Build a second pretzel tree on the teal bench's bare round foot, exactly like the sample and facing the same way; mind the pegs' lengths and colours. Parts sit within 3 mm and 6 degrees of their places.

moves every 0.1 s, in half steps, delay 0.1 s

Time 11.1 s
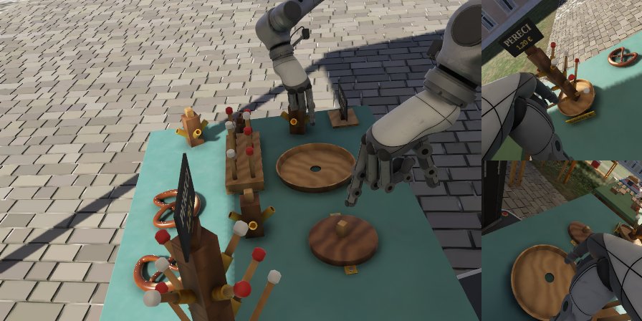C533 R522655546505600505527504404074t509490633i517612634m507547581r489544571e582577603 L539609391500600500597500525074t509510633i516388634m506453581r489457572e602600328

R491482522493502508500e504476503
R496490511e501488502
R501496502498500501500
hold
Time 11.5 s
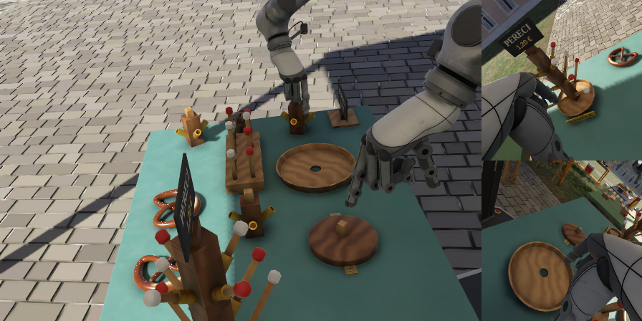C533 R519652550500600500526500403074t509490633i517612634m507547581r489544571e583571605 L539609391500600500597500525074t509510633i516388634m506453581r489457572e602600328

hold
hold
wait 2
R505496496
hold
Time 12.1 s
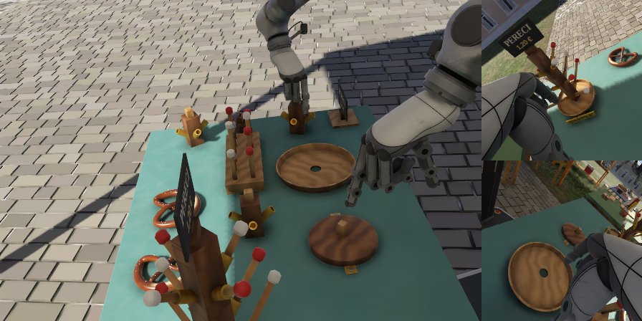C533 R519652550500600500526500403074t509490633i517612634m507547581r489544571e584570605 L539609391500600500597500525074t509510633i516388634m506453581r489457572e601600328

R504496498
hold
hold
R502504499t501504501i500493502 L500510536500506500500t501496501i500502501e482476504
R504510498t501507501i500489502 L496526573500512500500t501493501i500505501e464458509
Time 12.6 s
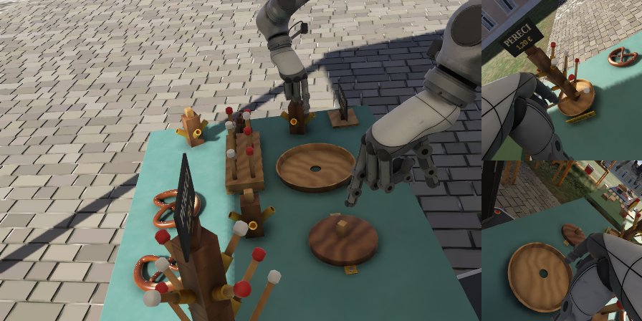C533 R519652549500600500526500403074t509490633i517612634m507547581r489544571e584570605 L539609391500600500597500525074t509510633i516388634m506453581r489457572e601600328

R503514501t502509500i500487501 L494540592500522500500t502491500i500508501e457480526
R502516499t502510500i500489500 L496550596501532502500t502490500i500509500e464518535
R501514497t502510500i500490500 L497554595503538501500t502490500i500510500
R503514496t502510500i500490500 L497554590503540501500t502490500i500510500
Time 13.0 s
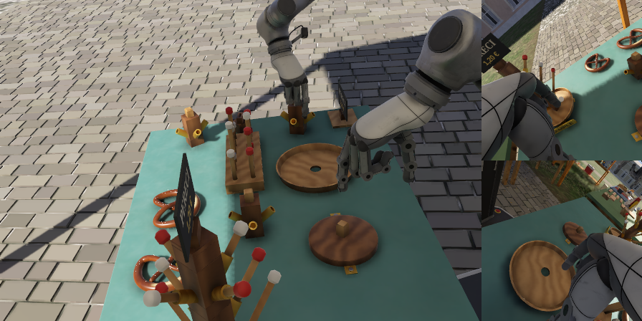C533 R519656549500600499526499403054t511502634i517596636m507547581r489544571e583572605 L538618411500600499600500508056t511498634i516399635m506453581r489457572e593597333

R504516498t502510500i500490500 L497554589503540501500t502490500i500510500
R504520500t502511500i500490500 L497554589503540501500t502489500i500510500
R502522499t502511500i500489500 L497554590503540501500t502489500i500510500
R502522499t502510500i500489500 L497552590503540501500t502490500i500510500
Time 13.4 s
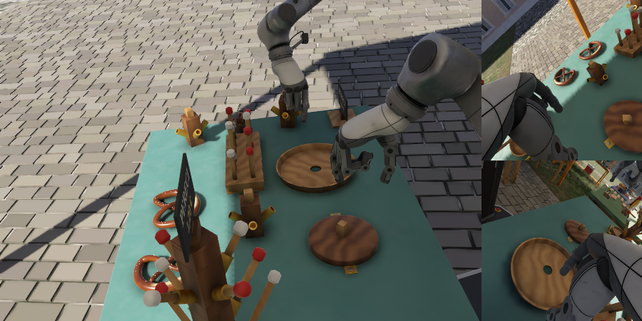C533 R520660549500600500526499403034t513515634i517583636m507547581r489544571e583575604 L537630429501600499598499480037t513485634i517412635m506453581r489457572e588604342

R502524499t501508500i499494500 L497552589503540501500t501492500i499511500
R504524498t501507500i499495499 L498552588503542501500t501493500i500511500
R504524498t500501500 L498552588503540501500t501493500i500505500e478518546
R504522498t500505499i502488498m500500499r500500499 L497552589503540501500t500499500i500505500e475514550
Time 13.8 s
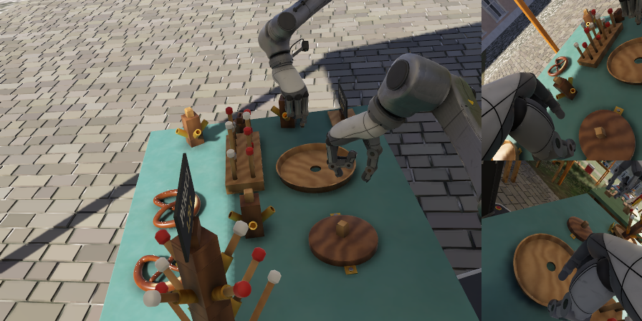C533 R519665549500600499526499403019t514525634i516574635m507547580r489544571e582579604 L536641447501600499588499453020t514475634i516425636m507453581r489457572e584610351

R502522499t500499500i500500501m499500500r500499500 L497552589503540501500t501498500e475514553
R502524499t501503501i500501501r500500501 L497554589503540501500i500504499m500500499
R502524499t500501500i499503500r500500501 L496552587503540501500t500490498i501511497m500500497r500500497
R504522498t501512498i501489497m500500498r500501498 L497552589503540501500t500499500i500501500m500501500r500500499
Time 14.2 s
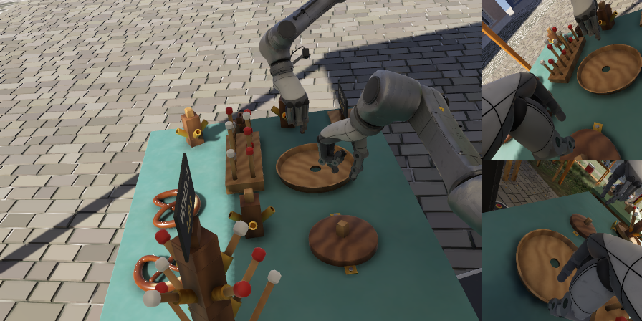C533 R519671549500600499526499403016t515527634i517571636m506547580r489543572e582582603 L535652466501600499571499430015t515472634i517429635m507453580r489457571e578613362

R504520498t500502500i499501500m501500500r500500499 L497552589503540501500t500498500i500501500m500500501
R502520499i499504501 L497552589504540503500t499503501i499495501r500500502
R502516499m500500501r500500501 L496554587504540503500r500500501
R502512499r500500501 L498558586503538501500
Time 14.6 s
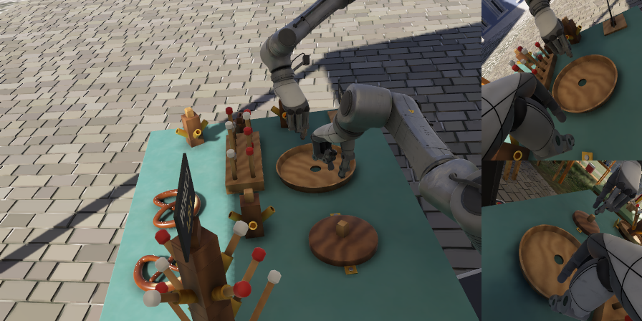C533 R519675549500600499526499403012t515530634i516570635m507547580r489543571e582586602 L533663484500600499549499413012t515469634i517430635m507453580r489457571e573613376

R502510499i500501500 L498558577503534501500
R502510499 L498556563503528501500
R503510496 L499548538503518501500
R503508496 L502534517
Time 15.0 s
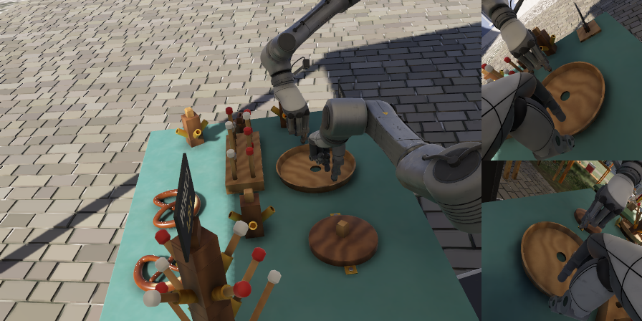C533 R519678550500600499526499403014t515529634i516571635m507547580r489543571e581588601 L533676499501600499528499404013t515470634i516429635m507453580r489457571e569613392

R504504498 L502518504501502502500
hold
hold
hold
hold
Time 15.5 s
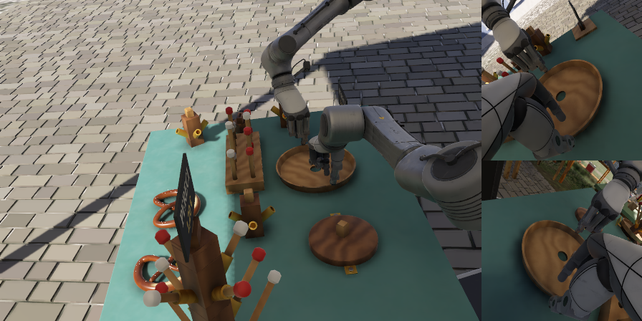C533 R520679549500600500526500403014t515529634i516571635m507547580r489543571e581589601 L532679500500600500526500403013t515470634i516429635m507453580r489457571e569615395

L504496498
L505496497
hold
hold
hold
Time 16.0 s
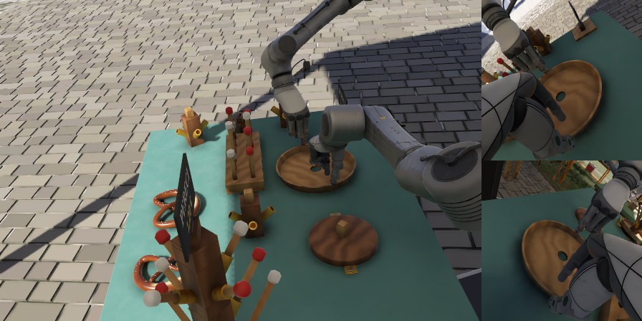C533 R520679549500600500526500403014t515529634i516571635m507547580r489543571e581589601 L533679500500600500526500403013t515470634i516429635m507453580r489457571e569615394

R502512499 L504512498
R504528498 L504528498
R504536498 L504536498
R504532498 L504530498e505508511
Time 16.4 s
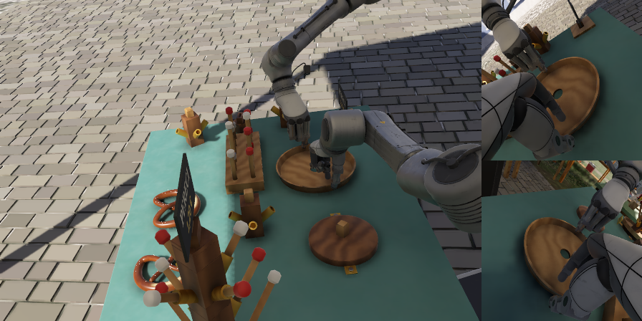C533 R520683549500600499526499403014t515529634i516571635m507547580r489543571e581591600 L533683500500600500526500403013t515470634i516429635m507453580r489457571e570616395

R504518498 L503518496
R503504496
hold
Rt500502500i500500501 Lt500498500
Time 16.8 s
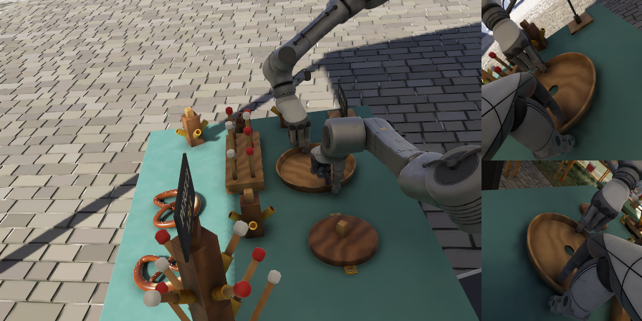C533 R520687549500600499526499403013t515529634i516570635m507547580r489543571e581594599 L533686500500600500526500403013t515470634i516429635m507453580r489457571e571617396

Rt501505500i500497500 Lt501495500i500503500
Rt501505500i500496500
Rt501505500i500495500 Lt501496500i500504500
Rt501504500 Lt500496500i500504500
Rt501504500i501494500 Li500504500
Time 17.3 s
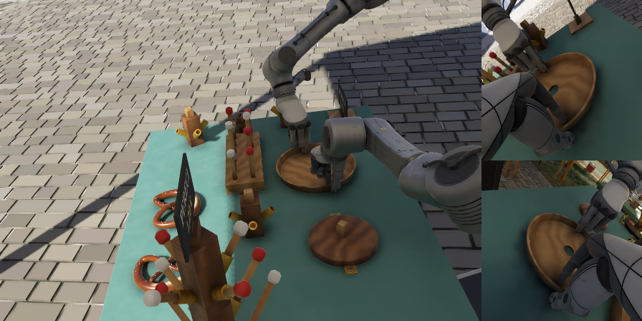C533 R520686549500600499526499403007t516535634i516569636m507547580r489543571e581594599 L533686500500600500526500403007t516465634i516431635m507453580r489457571e571617396

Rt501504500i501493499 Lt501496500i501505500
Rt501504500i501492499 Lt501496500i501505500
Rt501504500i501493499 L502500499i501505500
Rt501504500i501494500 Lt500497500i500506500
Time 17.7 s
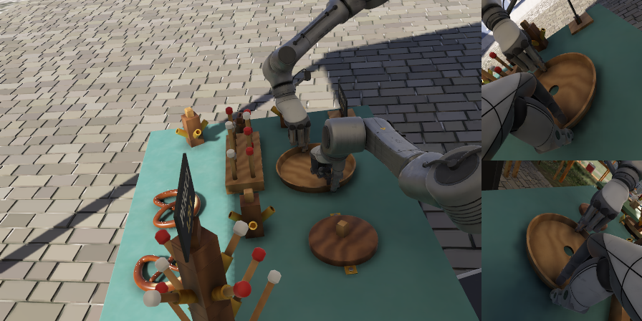C533 R520686549500600499526499403000t517539634i517564636m507547580r489543571e581594599 L533686500500600500526500403002t517461634i517434636m507453580r489457571e571617396

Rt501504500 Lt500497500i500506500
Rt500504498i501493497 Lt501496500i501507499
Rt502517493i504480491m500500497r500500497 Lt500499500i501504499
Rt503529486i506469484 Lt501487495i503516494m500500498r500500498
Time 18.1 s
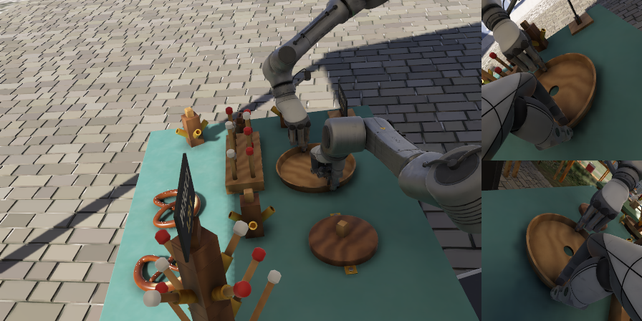C533 R520686549500600499526499403000t517542635i517562637m507547580r489543571e581594599 L533686500500600500526500403000t517458634i517438637m507453580r489457571e571617396

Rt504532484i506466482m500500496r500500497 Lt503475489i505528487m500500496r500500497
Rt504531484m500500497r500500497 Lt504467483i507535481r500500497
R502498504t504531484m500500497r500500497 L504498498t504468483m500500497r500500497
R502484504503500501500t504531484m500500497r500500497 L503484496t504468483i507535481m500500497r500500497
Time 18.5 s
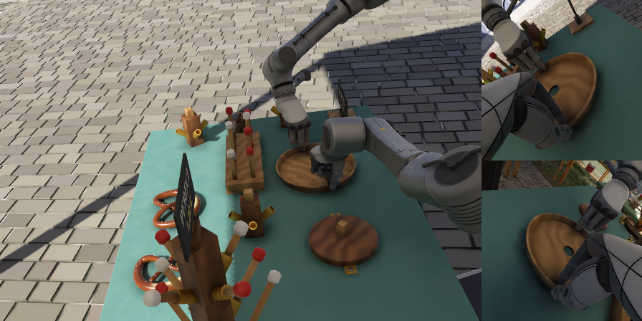C533 R520687549500600499526499403000t518544634i518559635m507547576r489544568e581594599 L533686500500600500526500403000t517456634i518441636m507453577r489457568e571617396

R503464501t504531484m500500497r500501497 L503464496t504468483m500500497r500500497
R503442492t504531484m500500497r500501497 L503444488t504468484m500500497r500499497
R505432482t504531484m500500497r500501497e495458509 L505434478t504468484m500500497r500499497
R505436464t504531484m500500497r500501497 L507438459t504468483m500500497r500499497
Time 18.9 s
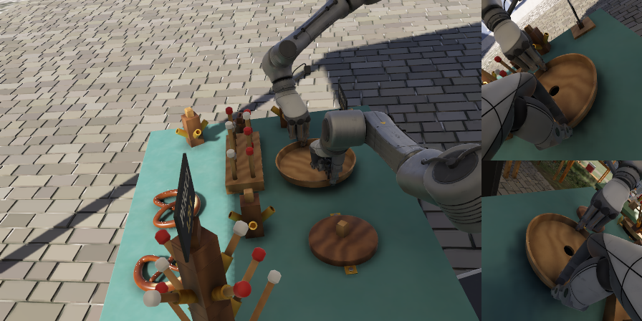C533 R520681548500600499526499403000t518544633i518559635m507548572r489544563e581590601 L533680500500600500526500403000t517456634i517441636m507453573r489456565e570615394

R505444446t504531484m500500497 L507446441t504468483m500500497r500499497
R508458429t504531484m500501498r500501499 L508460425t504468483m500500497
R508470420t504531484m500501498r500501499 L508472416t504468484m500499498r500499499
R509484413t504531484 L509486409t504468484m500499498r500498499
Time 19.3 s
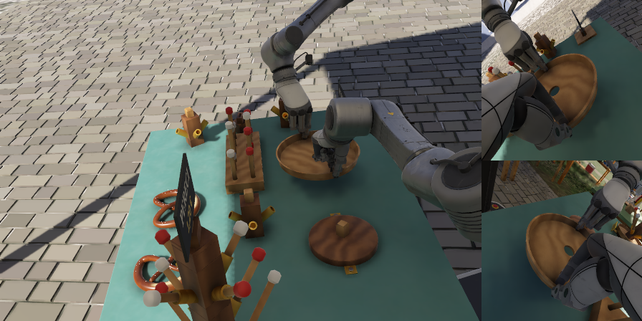C533 R521670538500600500526500403000t518544633i518559635m507548569r489546561e580585601 L534669489499600501526501403000t518456634i517441636m507452569r489455561e569610382

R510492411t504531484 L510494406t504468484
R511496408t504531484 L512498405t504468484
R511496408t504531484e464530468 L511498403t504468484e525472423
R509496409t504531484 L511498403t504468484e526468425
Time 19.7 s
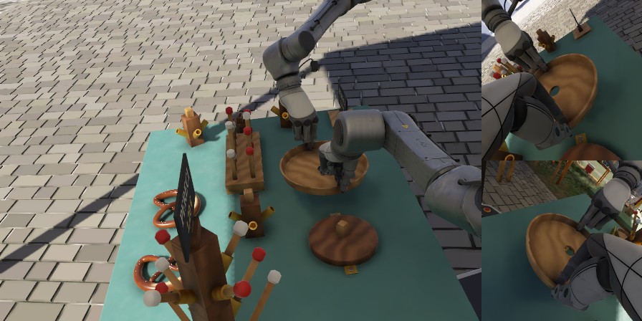C533 R522668520501600500526500403000t518544633i518559635m507549568r489546560e575590597 L535668471499600501526501403000t518456634i517441636m507451568r489453560e574607365

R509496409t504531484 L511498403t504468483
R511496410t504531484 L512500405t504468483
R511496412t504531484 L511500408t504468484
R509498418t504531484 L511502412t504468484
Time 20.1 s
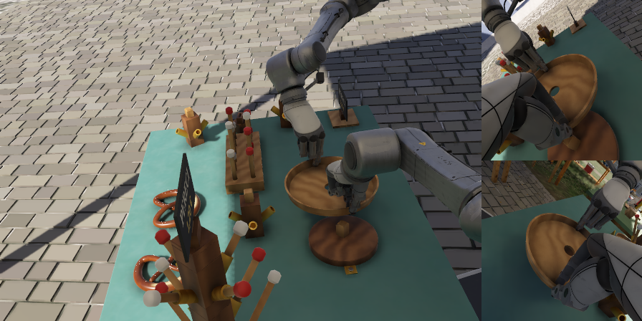C533 R524668500501600500526499403000t518544633i518559635m507549568r489546560e567597590 L537668452499600501526501403000t518456634i517441636m507451568r489453560e580602349

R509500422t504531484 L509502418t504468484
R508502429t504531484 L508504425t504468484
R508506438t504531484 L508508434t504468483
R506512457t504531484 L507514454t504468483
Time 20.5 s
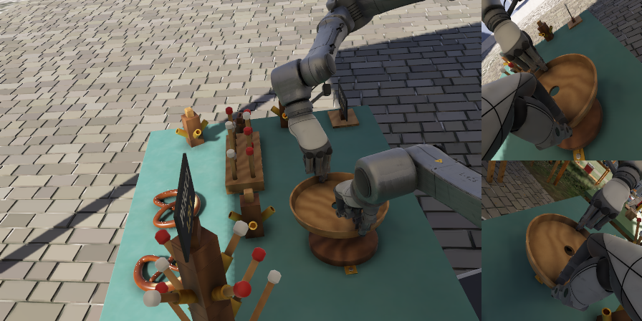C533 R525669484501600500526499403000t518544633i518559635m507549568r489546560e561604581 L538668435499600501526501403000t517456634i517441636m507451568r489453560e588597338

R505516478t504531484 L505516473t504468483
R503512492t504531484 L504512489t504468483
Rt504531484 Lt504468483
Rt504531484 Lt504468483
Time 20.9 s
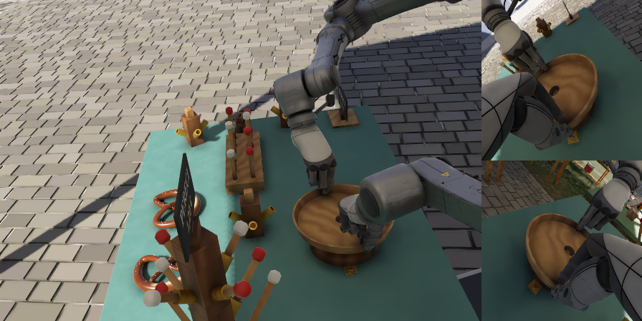C533 R526672478501600500526499403000t518544633i518559635m507549568r489546560e559608576 L539671429500600501526501403000t517456634i517441636m507451568r489453560e591596335

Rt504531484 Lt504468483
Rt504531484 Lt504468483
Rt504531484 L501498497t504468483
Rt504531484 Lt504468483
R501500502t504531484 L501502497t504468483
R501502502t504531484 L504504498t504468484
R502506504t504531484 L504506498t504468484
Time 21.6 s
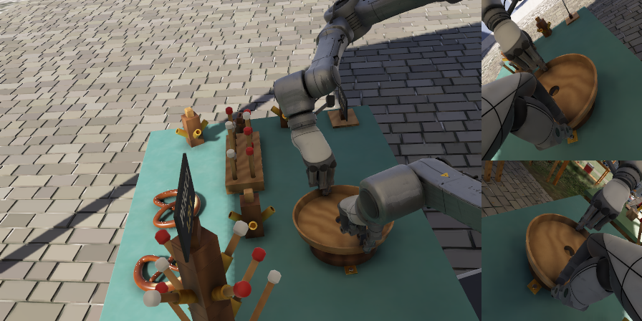C533 R525672478500600499526499403000t518544633i518559635m507549568r489546560e559609576 L539672429500600501526501403000t517456634i517441636m507451568r489453560e591596335

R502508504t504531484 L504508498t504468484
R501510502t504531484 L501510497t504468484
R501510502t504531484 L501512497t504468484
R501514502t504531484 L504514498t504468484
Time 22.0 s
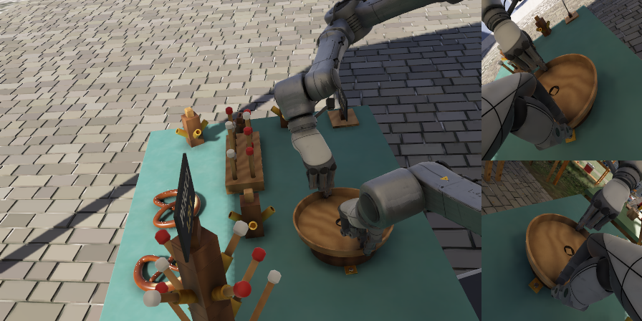C533 R525674478500600499526499403000t518544633i518559635m507549568r489546560e560610576 L539674429500600501526501403000t517456634i517441636m507451568r489453560e591598335

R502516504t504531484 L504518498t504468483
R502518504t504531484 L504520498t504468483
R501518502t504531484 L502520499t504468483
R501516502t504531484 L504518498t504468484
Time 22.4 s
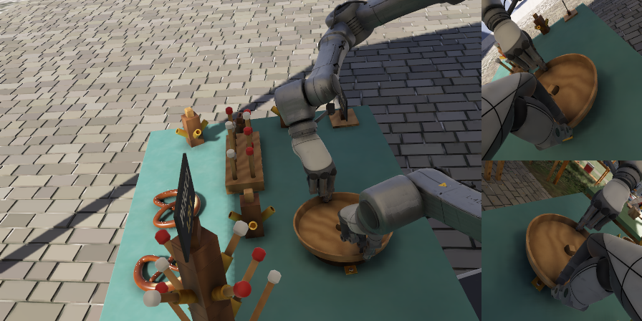C533 R526678478500600499526499403000t518544633i518559635m507549568r489546560e560611575 L539677429500600501526501403000t517456634i517441636m507451568r489453560e591600336

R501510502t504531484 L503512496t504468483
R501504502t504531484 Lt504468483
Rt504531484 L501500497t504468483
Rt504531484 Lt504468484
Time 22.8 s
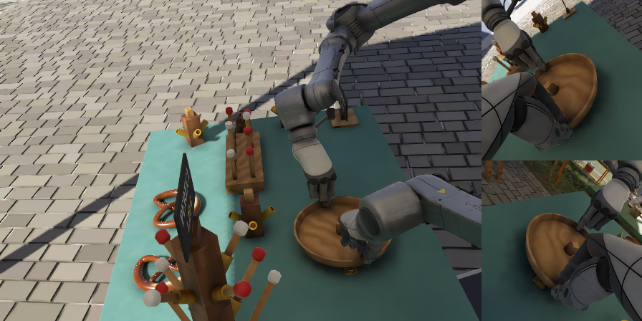C533 R525680477500600499526499403000t518544633i518559635m507549568r489546560e560613574 L539680429500600501526501403000t517456634i517441636m507451568r489453560e592601336

Rt504531484 Lt504468484
Rt503524489i505475488 Lt503475489i505527487
R502498504t501508497i502491497 Lt501491497i502510497
Rt500499500i500501500 Lt500501500i500499500
hold
Rt500499500
